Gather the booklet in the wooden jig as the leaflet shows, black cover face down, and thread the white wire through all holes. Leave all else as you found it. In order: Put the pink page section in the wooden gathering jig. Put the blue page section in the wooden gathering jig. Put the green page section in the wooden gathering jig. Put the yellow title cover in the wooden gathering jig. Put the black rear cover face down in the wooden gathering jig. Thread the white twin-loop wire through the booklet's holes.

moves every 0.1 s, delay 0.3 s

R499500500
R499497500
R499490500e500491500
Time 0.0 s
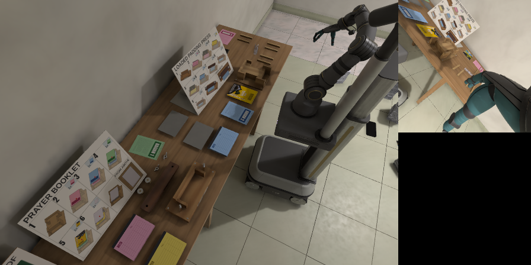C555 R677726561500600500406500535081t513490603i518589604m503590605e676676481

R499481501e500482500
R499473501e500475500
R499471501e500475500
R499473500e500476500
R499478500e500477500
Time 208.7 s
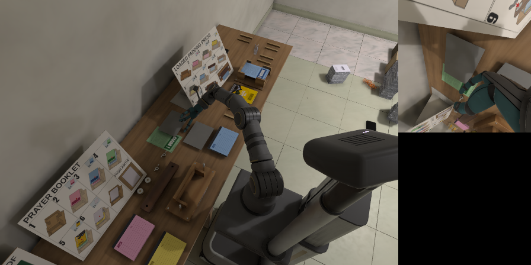C555 R478752443422484440487599490055t513524604i518555605m493626588e547702405

R504502513m512503494
R514502534m505503496
R516502534m496504496
R509502515m485504496
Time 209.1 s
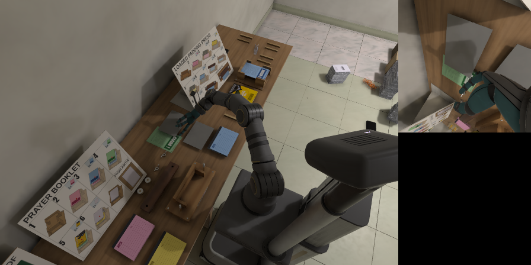C555 R474751434421485440488599491056t513524604i518555605m507629585e547693402

R492502484m485504495
R481502464m485504492
R482502466m486504491
R493501485m493504491
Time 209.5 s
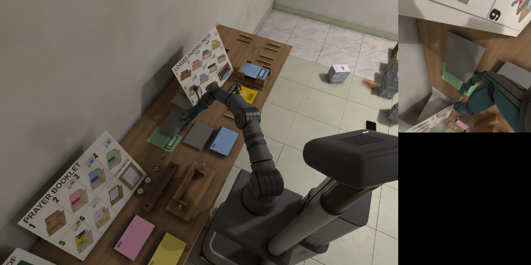C555 R477751443422483440487599490056t513524604i518555605m511628587e547701405

R505503512m496503495
R516502531m498501500
R517502532m504495508
R511502518m512495508
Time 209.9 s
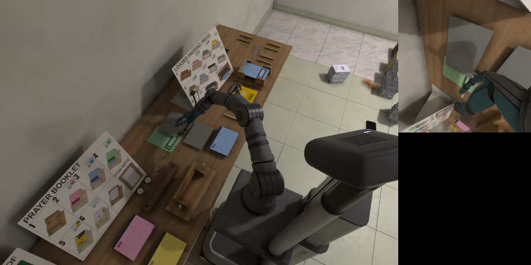C555 R473751435421485440487599492056t513524604i518555605m501630583e547693402

R503502505m515494507
Rm505501499
Rm497504495
Rm494505494
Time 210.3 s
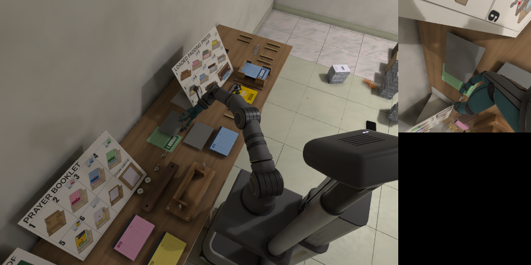C555 R477751443422484440487599490054t513524604i518555605m503626589e547702405

Rm496503496
R499500499m495504495
R497500495m494506493
R493500487m493507491
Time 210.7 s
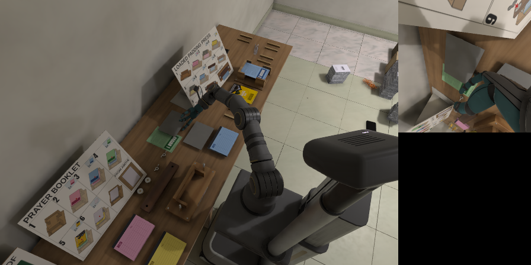C555 R478752444422483440487599490055t513524604i518555605m507626589e547702406

R486501473m494507490
R481502465m496508489
R493502487m500508489
R507502512m504507491
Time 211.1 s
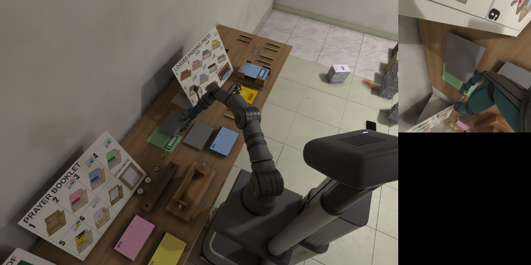C555 R477751442421483440486599490056t513524604i518555605m502628586e547700405

R502504505m504505493
R493503486m508506491
R497502493m509505492
R507503513m505505492
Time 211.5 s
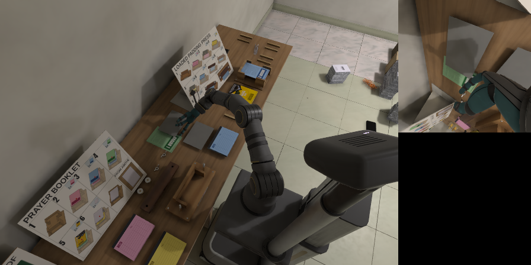C555 R474751437422484440487599490056t513523604i518555605m501629586e547696403

R502503507m499505492
R492502486m494506492
R496501493m490506492
R507502513m485505492
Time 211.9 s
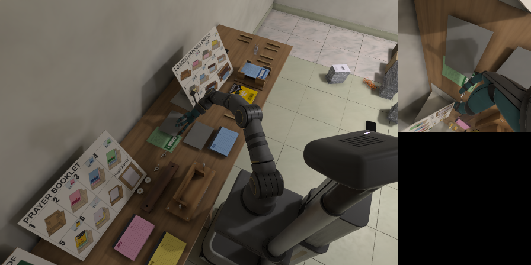C555 R474751435422484440487599490056t513524604i518555605m508629586e547696403

R503503506m485505492
R493502486m489504491
R497502493m498505492
R507503512m507505492
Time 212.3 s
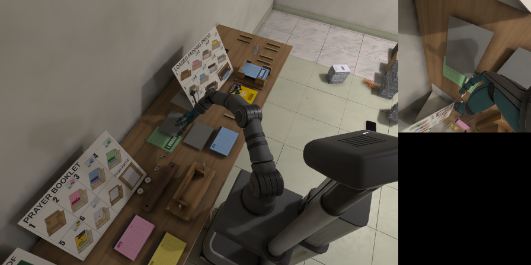C555 R474751437422483440487599490056t513524604i518555605m501628587e547696403

R501504503m512503496
R493502485m515505495
R497501493m515502498
R508502514m511499501
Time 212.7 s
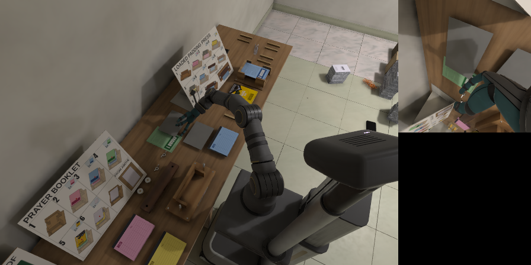C555 R474751436422484440487599491056t513524604i518555605m496628585e547696403

R502503507m502499501
R492501486m491502499
R496499492m485505495
R508500514m485506493
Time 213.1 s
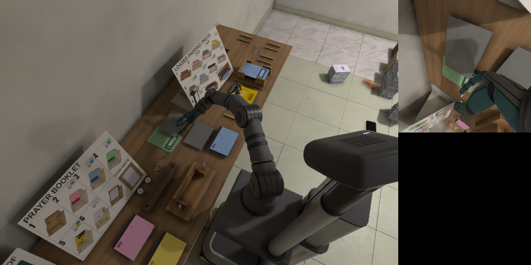C555 R474751435421484440487599490055t513524604i518555605m512628586e547696403

R503502506m485505493
R492501486m486505491
R496501493m493505491
R508503513m499505492
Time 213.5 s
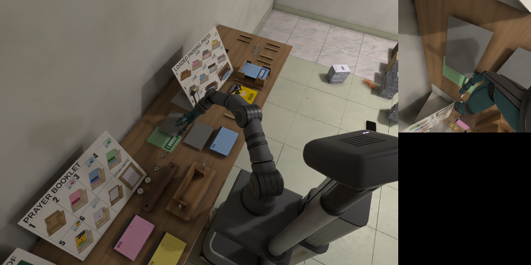C555 R474751435422484440487599490056t513524604i518555605m506628587e547696403

R502504504m504505492
R493502485m513506492
R497501493m515506492
R509502517m515505492
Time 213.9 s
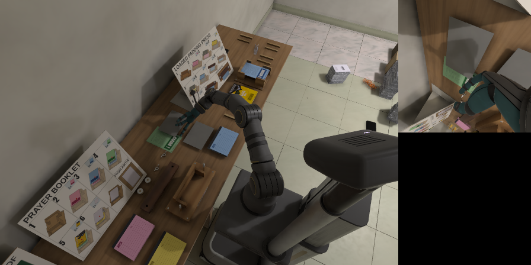C555 R474751437422484440487599491056t513524604i518555605m495628587e547696403

R511504525m512505491
Rm505505492
Rm494506492
Rm485506492
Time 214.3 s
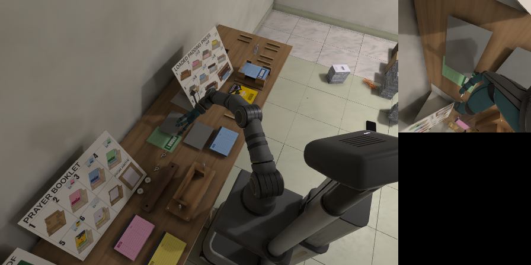C555 R474751437422484440487599490056t513524604i518555605m509628586e547696403

Rm485506492
R500501497m485505492
R492501480m485504491
R488501468m489505492
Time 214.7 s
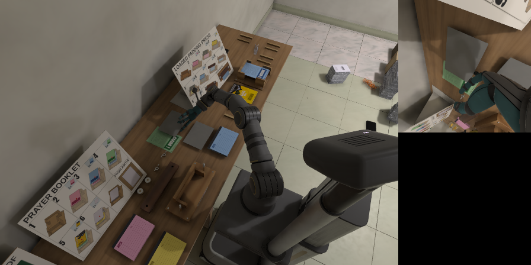C555 R476751441422483440486599490055t513524604i518555605m512627587e547699405

R498501488m498506492
R511502514m510506492
R502504505m514505492
R492502483m515505492e503491497
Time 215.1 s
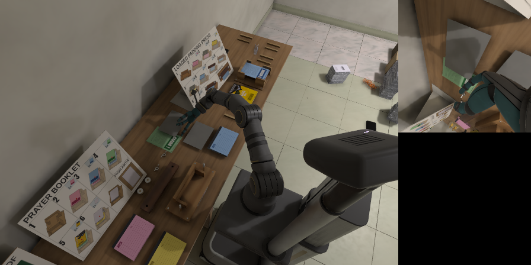C555 R474751435421483441486599490055t513524604i518555605m493628586e547694403

R496502492m515505492
R509502517m509505492
R502502508m499506492
R491502484m489506492
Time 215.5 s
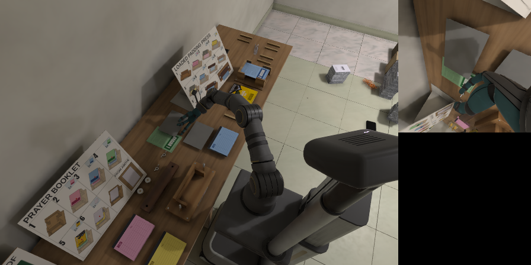C555 R475751436422483440487599490056t513524604i518555605m504628587e548694403

R496501491m485506492
R509502516m485505492
R504503507m485504493
R492502484m487504493
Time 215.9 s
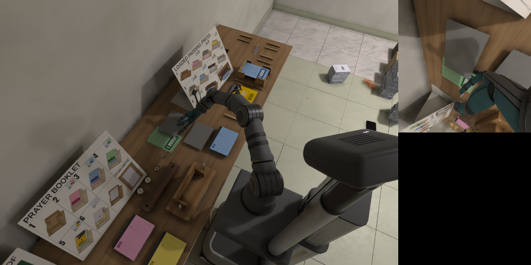C555 R474751435421483440487599490056t513524604i518555605m512629586e548694403

R496501491m494505493
R508502515m501502498
R502504505m505499502
R492502484m515497505
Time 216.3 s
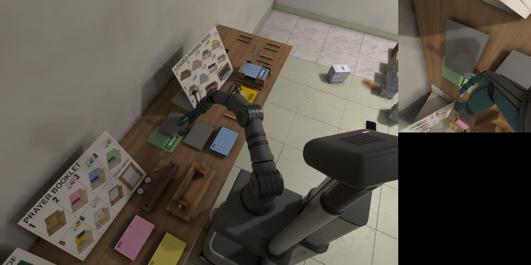C555 R475751435421483440486599490056t513524604i518555605m497628584e548694403

R496500491m515496505
R508500515m514496503
R500501507m507498501
R490501484m495503497
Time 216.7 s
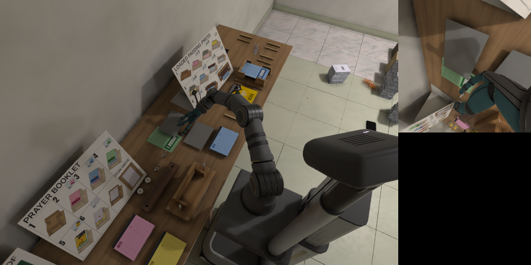C555 R475751435421484440487599490055t513524604i518555605m504627587e548694403

R495499491m490504496
R509499516m490503497
R504501507m485502498
R492501483m485503496
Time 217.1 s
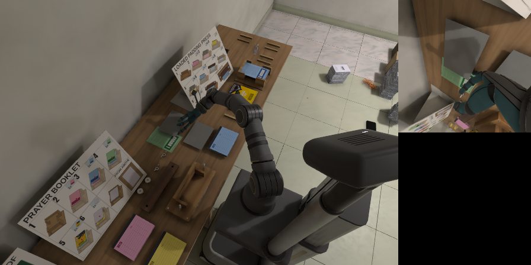C555 R474752435422483440487599490054t513524604i518555605m514625589e548694403

R496500491m485503495
R508501515m491504494
R501503505m492503495
R491501483m506506493
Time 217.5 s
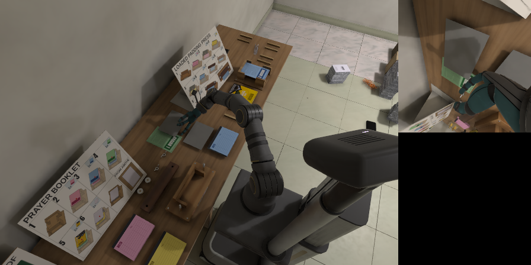C555 R475751435421483440487599490055t513524604i518555605m500628587e548694403

R496501491m515506492
R508502514m515506492
R500504506m516505492
R491502485m515504491
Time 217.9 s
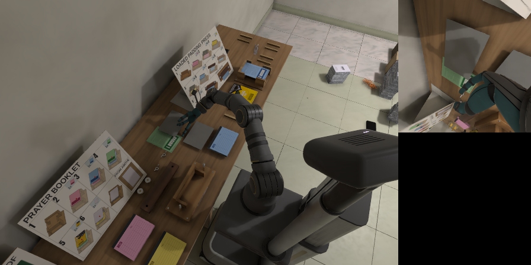C555 R475751435421484440487599490056t513524604i518555605m494628586e548694403

R496502492m511505492
R508502516m499506492
R504502509m485506492
R492501485m485506492
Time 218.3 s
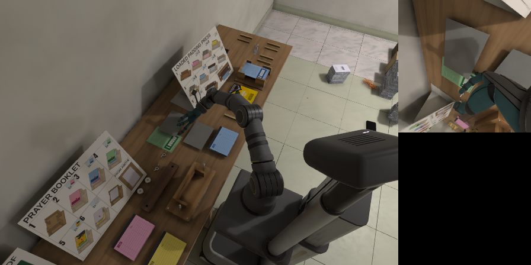C555 R475751436422484440487599490056t513524604i518555605m509628586e548694403

R496502492m485505492
R509502516m485505492
R503503507m484505491
R492501484m492505492
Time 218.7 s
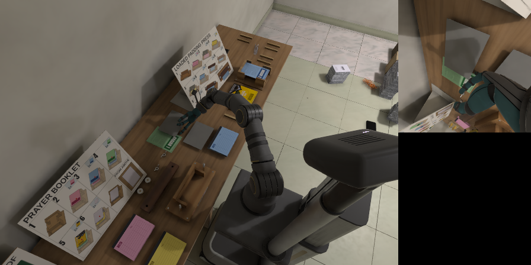C555 R475751435422483440486599490056t513524604i518555605m507629586e548694403

R496501491m503506492
R508502514m514506492
R501504506m515505492
R492502484m515505492
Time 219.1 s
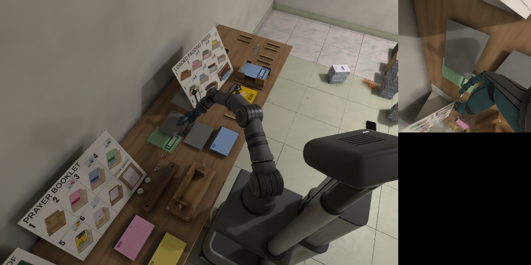C555 R475751435421483440486599490056t513524604i518555605m493629585e548694403

R496502492m515504491
R510502520m507505492
R514503529m496506492
R510502518m485506492
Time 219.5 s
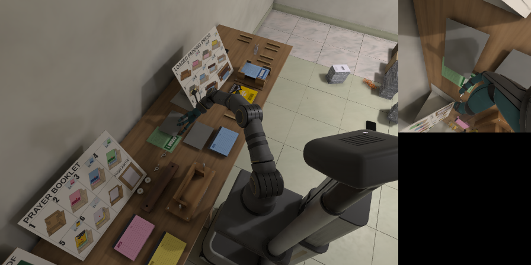C555 R475751435422483440487599490056t513524604i518555605m509629586e547694403

Rm485506492
Rm485505492
Rm485504491
R499502497
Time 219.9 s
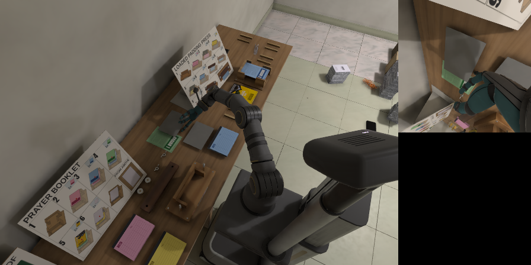C555 R477751441422483440486599490056t513524604i518555605m510628587e548699405

R489501480m496505492
R483501467m507506492
R493501487m515506492
R508502515m515506492
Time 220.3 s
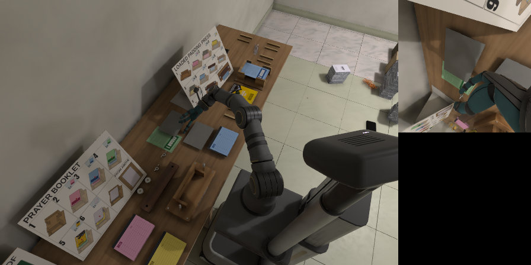C555 R478751441422483440486599490055t513524604i518555605m496628587e548699405

R500504507m516505492
R491502484m514504491
R496501492m509505492
R509502516m497505492
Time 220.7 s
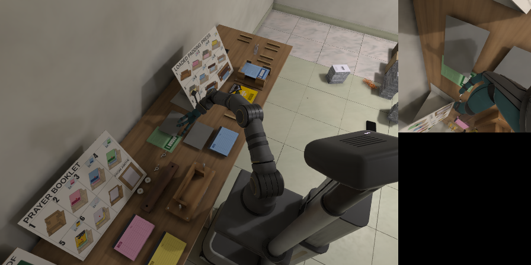C555 R475751436422484440487599490056t513524604i518555605m504629586e547695403

R504503509m485505494
R492502485m485506492
R496501492m485505492
R509502516m485505492
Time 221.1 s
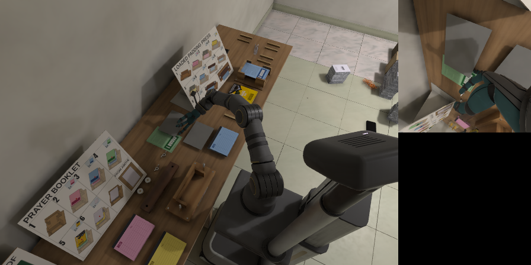C555 R475751436422483440487599490056t513524604i518555605m515628585e547695403

R504503507m484505491
R493502484m492505492
R497501492m504506492
R508503515m515506492
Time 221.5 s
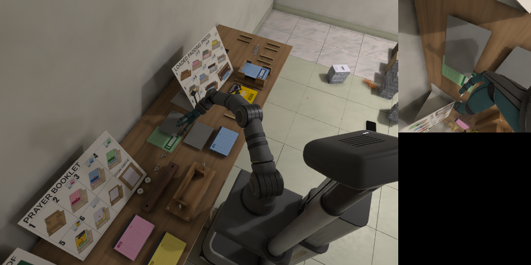C555 R474751435422484440487599491056t513524604i518555605m502629586e547695403

R501504506m515505492
R491502484m515505492e503490497
R496501492m515505491
R509502516m506505493
